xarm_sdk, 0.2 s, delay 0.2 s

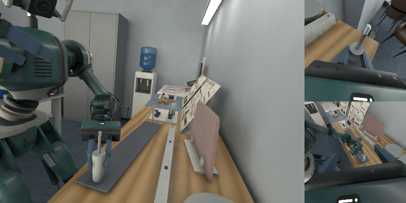R 315 -299 321, 40 80 -44, 92 -37 15, 110. L 426 -213 62, 32 -76 -57, -92 -39 0, 32. Base. Camera 615 -601 337, -16 96 -22, 98 19 11
right.set_servo_cartesian([315.4, -299.2, 320.7, 161.2, -62.2, 84.6])
right.set_gripper_position(850)
left.set_servo_cartesian([425.7, -212.9, 61.9, 179.7, -55.4, -66.6])
left.set_gripper_position(247)
base.move(0.0, 0.0, 0.0)

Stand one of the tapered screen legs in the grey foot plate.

right.set_servo_cartesian([315.9, -299.6, 320.3, 161.3, -62.2, 84.5])
left.set_servo_cartesian([426.0, -213.1, 57.4, 180.2, -54.7, -67.1])
left.set_gripper_position(402)
base.move(0.0, 0.2, 0.0)
